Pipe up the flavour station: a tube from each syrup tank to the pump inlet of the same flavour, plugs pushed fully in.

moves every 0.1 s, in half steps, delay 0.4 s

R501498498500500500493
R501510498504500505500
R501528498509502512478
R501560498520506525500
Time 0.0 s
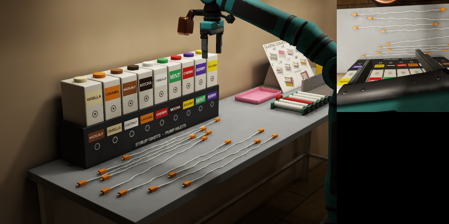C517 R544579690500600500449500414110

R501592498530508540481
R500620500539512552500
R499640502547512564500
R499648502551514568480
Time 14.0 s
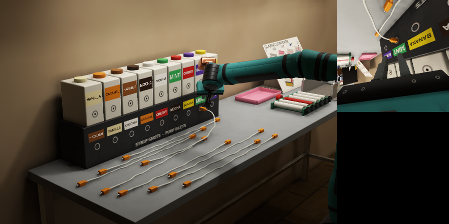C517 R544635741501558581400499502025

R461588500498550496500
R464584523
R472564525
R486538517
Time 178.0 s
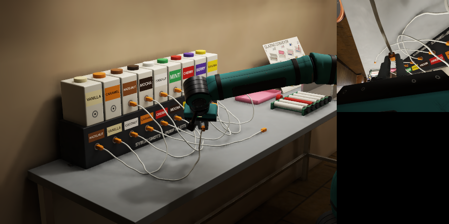C517 R530638653511575565401501516014

R323448454501432503500
R323448454501434503500
R323448454501434503500
R325452460501438503500
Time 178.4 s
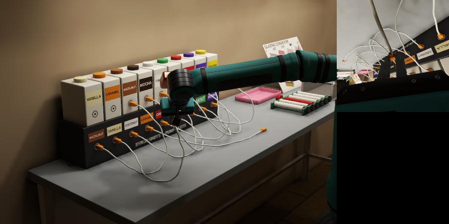C517 R503630646487576564402501479014

R330460471500444504500
R347480502500458504500
R369500531
R403514548499486502500
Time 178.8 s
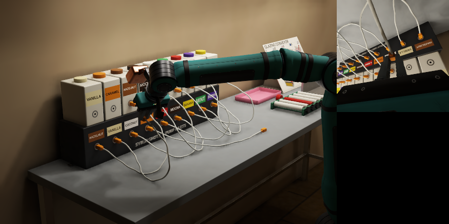C517 R472622637463576554418501443014

R432518546
R461512533
hold
hold
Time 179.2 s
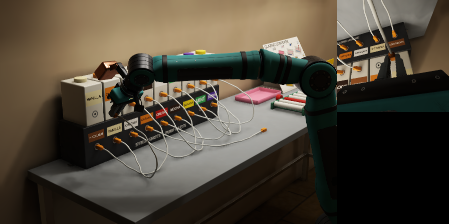C517 R451619636453576545432501427014

hold
hold
hold
hold
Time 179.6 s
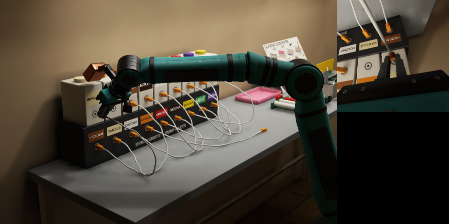C517 R442621642451576543434500425014

R503496502
hold
R505496503
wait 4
R494496506
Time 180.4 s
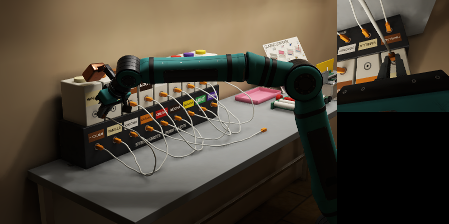C517 R442622642451576544434500425014

R488498514
R482498520
R480498523
R480496523
R481496521
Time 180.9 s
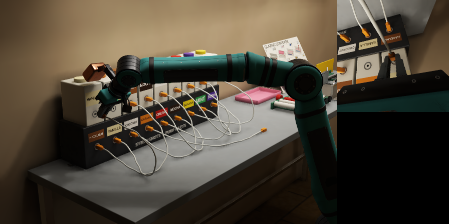C517 R442621642451576544434500425014

R482496520
R482498520
R488498514502500504500
hold
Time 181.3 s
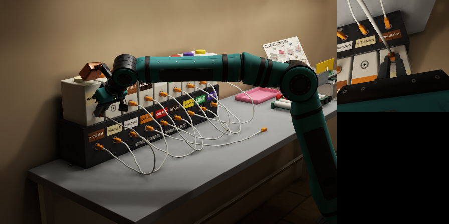C517 R439622645452576543434500425014

hold
hold
R489498512
hold
R491498511
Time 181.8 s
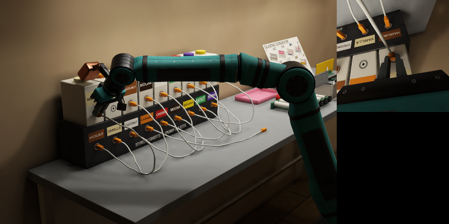C517 R438621646453577543433500425014

R498498503
R506498497
R507498495
hold
hold
